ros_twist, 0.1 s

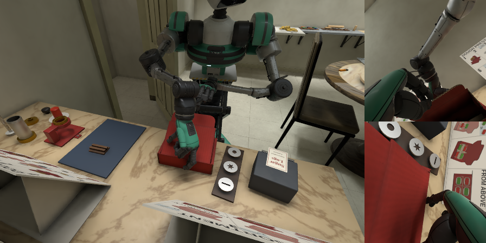R 657 -102 70, 1 -50 -87, 62 69 -39, 93, tips 15 -6 124, 23 102 126, 6 102 125, -10 41 66, -22 39 59. L 490 -59 152, 87 -15 -47, -47 8 -88, 0, tips 15 -43 123, 24 -52 125, 6 -52 125, -10 -40 60, -21 -39 54. Base. Camera 1052 -20 512, -78 -13 -61, -16 99 0

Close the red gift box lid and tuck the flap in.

right_twist: {linear: {x: 0.000, y: 0.000, z: 0.000}, angular: {x: 0.00, y: 0.00, z: 0.00}}
right_gripper: {position: 0.091}
right_thumb: {thumb_x: 0.000, thumb_y: 0.000, thumb_z: 0.000}
right_index: {index_x: 0.000, index_y: 0.000, index_z: 0.000}
right_middle: {middle_x: 0.000, middle_y: 0.000, middle_z: 0.000}
right_ring: {ring_x: 0.000, ring_y: 0.000, ring_z: 0.000}
right_little: {little_x: 0.000, little_y: 0.000, little_z: 0.000}
left_twist: {linear: {x: 0.021, y: 0.001, z: 0.008}, angular: {x: 0.00, y: 0.00, z: 0.00}}
left_gripper: {position: 0.000}
left_thumb: {thumb_x: 0.000, thumb_y: 0.000, thumb_z: 0.000}
left_index: {index_x: 0.000, index_y: 0.000, index_z: 0.000}
left_middle: {middle_x: 0.000, middle_y: 0.000, middle_z: 0.000}
left_ring: {ring_x: 0.000, ring_y: 0.000, ring_z: 0.000}
left_little: {little_x: 0.000, little_y: 0.000, little_z: 0.000}
cmd_vel: {linear: {x: 0.000, y: 0.000}, angular: {z: 0.00}}
